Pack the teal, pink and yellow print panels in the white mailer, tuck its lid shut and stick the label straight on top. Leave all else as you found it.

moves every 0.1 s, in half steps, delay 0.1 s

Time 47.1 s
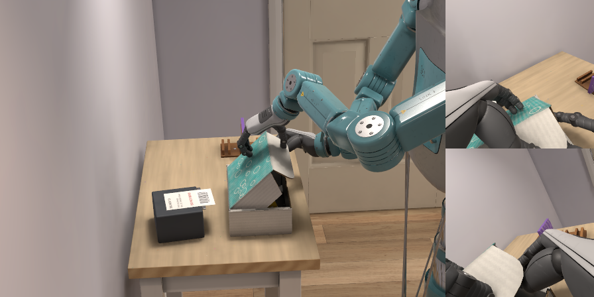C526 R516714672409532473472498596000t514537625i517552626m504552626e595693724 L515703657510593534599488501068t515497624i521415625m504413625e565659574

Rt500498500i499504501m500502500 L484516498
Ri499504500m500503500
Rt501495499i499509499m500508500 L494508500
Rt501488499i501513500m500512500 L496508500
Rt502484499i502513500m500513500
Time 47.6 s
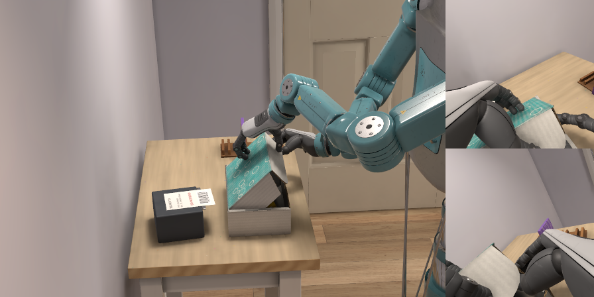C526 R516714671409532473471498596008t514533624i516556625m504557625e595693724 L512704657509593535599490501065t515497624i521420625m504414625e566660574

Rt502485499i502510500
Rt502490500i503504500
R502500500t502494500
R520500504i502500500e522510502
R538500508t502494500i501505500m500505500e542516509
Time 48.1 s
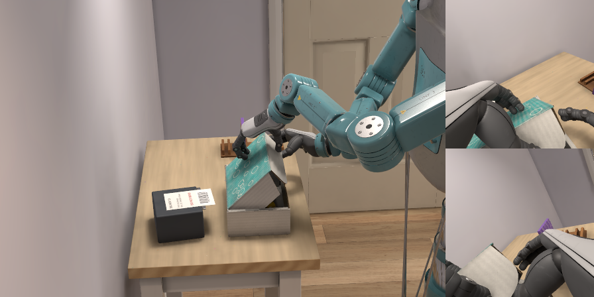C526 R517714671409532473471498596036t515517623i520568626m504568625e595693724 L512704657509593535599490501065t515497624i521420625m504414624e566660574

R546500513502498498500t501490500i501511500m500511500e552514515 Le498496500
R538498516506492494500t500490501i500516500m500515500e546506527
R512490528514478482500t499488501i500518500m500517500
R486484536522464472500t499487501i500518500m500518500
R470480540528458468500t500485500i500517500m500518500
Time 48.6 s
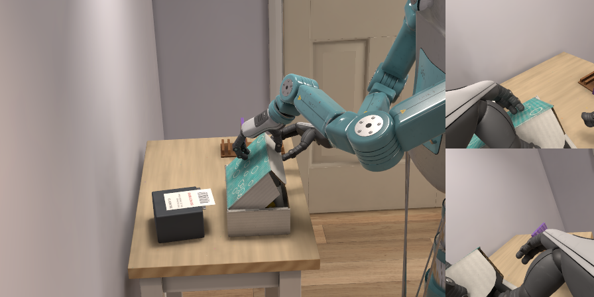C526 R525713676416542466460495592068t516503624i521587626m504586626e605694732 L512704657509593535599490501064t515496624i521420625m505414624e565659574

R470480540530456468500t500490499i500509500
R470480540528456468500t500496500i500506500e461420586
R470482538528454466500
R466486530528452468500 Lt501492500i500499500m500502501
R462492520526452470500
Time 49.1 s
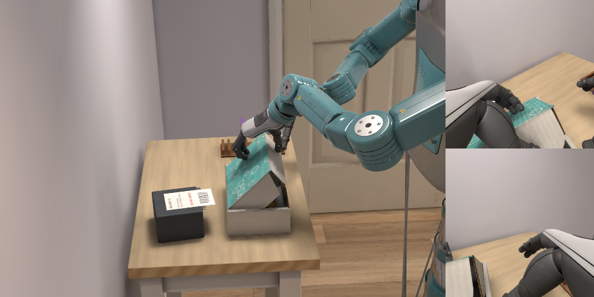C526 R518709686450573454425490565094t515492624i521602625m504601625e596676754 L512704657509593534599490501064t515495624i521420625m504414624e565659574

R456502503524448474500
R450510489520444478500 Lt500493500
R448514483518444480500
R448516479518444480500
R448516477518442480500
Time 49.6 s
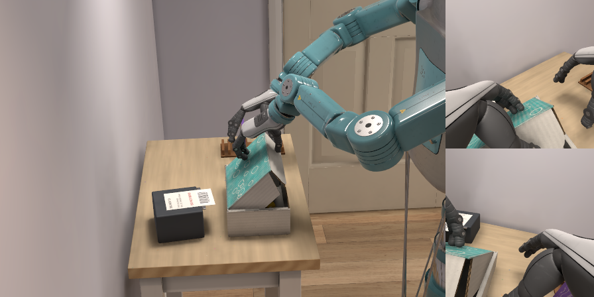C526 R507711685490589456402499521094t515492624i521602625m504601625e584662758 L512704657509593534599490501064t515495624i521419625m505413625e565659574

R448516475516442482500
R452520471514442484500
R460528468510444486500
R478536466502450492500
R494542464494458498500
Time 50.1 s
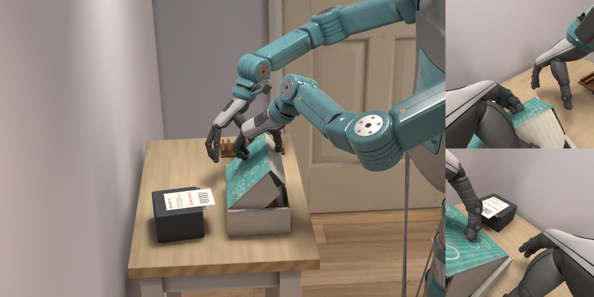C526 R497717678523593471405514470094t515492624i521602626m504601625e566655744 L512705657509593534599490501064t515496624i521419625m505413625e565659574

R504540470490470502500
R504530478492480502500
R502516490496490500500
R500506496498496500500
R500502500
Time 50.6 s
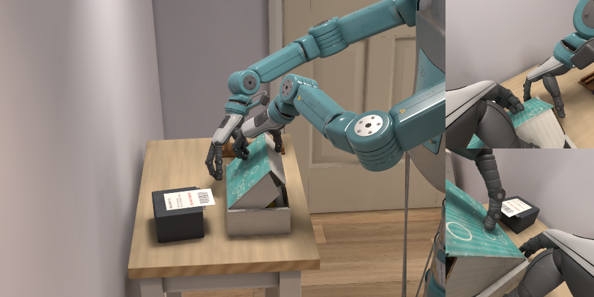C526 R497724672529591471414512451094t515492624i521602626m504601625e564661735 L512705657509593534599490501064t515496624i521419625m505413625e565659574

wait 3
R498502502
hold
R498502500
hold
hold
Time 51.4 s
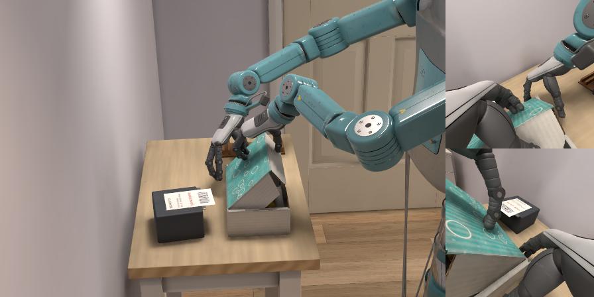C526 R497724672529591471414511451094t515492624i521602626m504601625e564661735 L512705657509593534599490501064t515496624i521419625m505413625e565659574

R504500500 L502516498500500508500
R510500500 L506526498500500516500
R512502500 L508530498500500514500
R512502500 L506528498500498510500t500494500i500499500m499501500
L504530498500498510500t500495500
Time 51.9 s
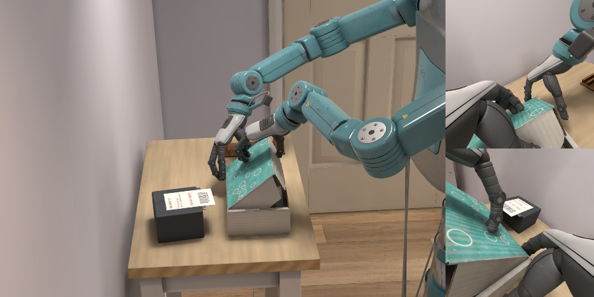C526 R499724672529591471414511451094t515492624i521602625m504601625e564661736 L513708657500594535600500501064t515495624i521419625m505413625e567662573

L504532498498500510500
L504532498498500510500t500492500i500501500m499503500
L506532498500498510500t500490501
Ri500498501 L506532498500498510500m499504501
L504532498500500508500
